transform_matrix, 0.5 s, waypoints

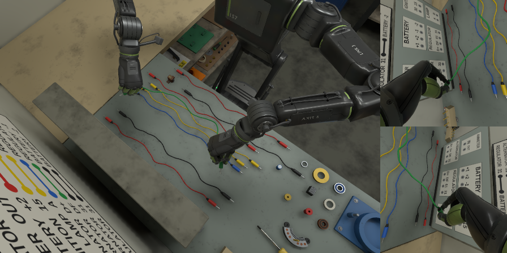R 562 -168 205, 34 -33 -88, 51 85 -13, 1, tips 15 35 124, 16 57 126, 7 45 64, -10 43 57, -22 41 51. L 557 245 198, 33 35 -88, -52 84 14, 0, tips 15 -37 125, 17 -58 126, 6 -45 63, -10 -43 56, -22 -41 51. Base. Camera 732 302 922, -26 -27 -93, -64 77 -5
right matrix: -0.790 0.510 0.341 0.562 0.406 0.851 -0.333 -0.168 -0.460 -0.125 -0.879 0.205; gripper: 0.001; thumb: 0.015 0.035 0.124; index: 0.016 0.057 0.126; middle: 0.007 0.045 0.064; ring: -0.010 0.043 0.057; little: -0.022 0.041 0.051
left matrix: -0.788 -0.522 0.327 0.557 -0.412 0.841 0.350 0.245 -0.457 0.141 -0.878 0.198; gripper: 0.000; thumb: 0.015 -0.037 0.125; index: 0.017 -0.058 0.126; middle: 0.006 -0.045 0.063; ring: -0.010 -0.043 0.056; little: -0.022 -0.041 0.051
base: 0.000 0.000 0.000

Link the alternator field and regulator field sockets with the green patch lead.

right matrix: -0.786 0.230 0.574 0.592 0.178 0.973 -0.146 -0.098 -0.592 -0.013 -0.806 0.199; gripper: 0.000; thumb: 0.016 0.046 0.120; index: 0.018 0.046 0.122; middle: 0.006 0.045 0.064; ring: -0.010 0.043 0.056; little: -0.022 0.042 0.051
left matrix: -0.797 -0.225 0.561 0.585 -0.178 0.974 0.139 0.221 -0.578 0.011 -0.816 0.192; thumb: 0.017 -0.052 0.119; index: 0.019 -0.042 0.120; little: -0.021 -0.041 0.052
